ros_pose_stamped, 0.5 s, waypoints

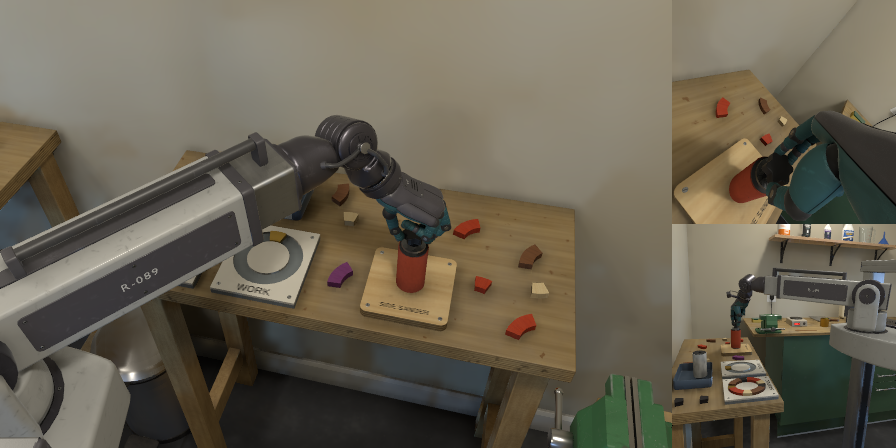R 376 -533 150, 2 1 -100, 0 -100 -1, 30, tips 14 25 122, 24 70 123, 6 68 122, -8 29 70, -17 31 61. Base. Camera -318 -426 883, 70 2 -71, 0 -100 -2
pose: {position: {x: 0.3764, y: -0.5328, z: 0.1497}, orientation: {x: -1.000, y: -0.002, z: -0.008, w: 0.007}}
gripper: {position: 0.0296}
thumb: {thumb_x: 0.0139, thumb_y: 0.0245, thumb_z: 0.1216}
index: {index_x: 0.0244, index_y: 0.0697, index_z: 0.1230}
middle: {middle_x: 0.0059, middle_y: 0.0684, middle_z: 0.1218}
ring: {ring_x: -0.0081, ring_y: 0.0288, ring_z: 0.0703}
little: {little_x: -0.0165, little_y: 0.0306, little_z: 0.0608}
base: {forward: 0.0000, left: 0.0000, turn_left: 0.000}

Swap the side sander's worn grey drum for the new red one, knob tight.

pose: {position: {x: 0.3771, y: -0.5329, z: 0.1500}, orientation: {x: -0.938, y: 0.346, z: -0.004, w: 0.002}}
gripper: {position: 0.0317}
thumb: {thumb_x: 0.0136, thumb_y: 0.0234, thumb_z: 0.1219}
index: {index_x: 0.0247, index_y: 0.0711, index_z: 0.1230}
middle: {middle_x: 0.0057, middle_y: 0.0697, middle_z: 0.1219}
ring: {ring_x: -0.0081, ring_y: 0.0297, ring_z: 0.0725}
little: {little_x: -0.0165, little_y: 0.0316, little_z: 0.0627}
base: {forward: 0.0000, left: -0.0001, turn_left: 0.000}
